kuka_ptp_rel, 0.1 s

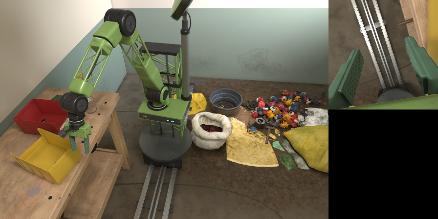R joints 8 18 101 5 41 168, 820 -90 1082, 35 1 -94, 3 -100 0, 62. Torso joints 470. Base. Camera 1325 564 1948, -68 -28 -68, -31 95 -8

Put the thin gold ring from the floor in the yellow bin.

SET_base({forward 0.0, left 0.0, turn_left 3.45})
